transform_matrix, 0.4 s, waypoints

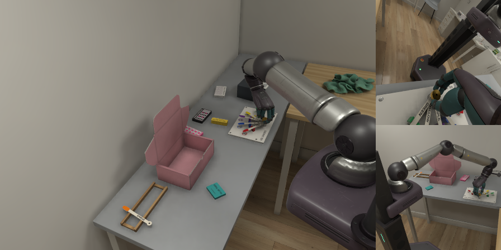R 507 -292 46, 0 0 -100, -94 35 0, 18, tips 14 30 124, 24 64 126, 5 62 125, -10 43 56, -22 42 51. Base. Camera -85 689 840, 60 -53 -59, -69 -72 -5
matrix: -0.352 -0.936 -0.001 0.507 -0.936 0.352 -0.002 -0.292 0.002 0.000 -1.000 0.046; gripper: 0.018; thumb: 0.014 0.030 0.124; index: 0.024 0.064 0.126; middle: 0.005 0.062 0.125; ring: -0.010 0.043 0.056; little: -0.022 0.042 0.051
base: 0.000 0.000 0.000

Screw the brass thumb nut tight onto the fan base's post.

matrix: -0.351 -0.936 -0.002 0.506 -0.936 0.351 -0.002 -0.292 0.002 0.001 -1.000 0.045; gripper: 0.037; thumb: 0.015 0.020 0.125; index: 0.024 0.073 0.126; middle: 0.005 0.072 0.125; ring: -0.010 0.041 0.060; little: -0.021 0.040 0.053
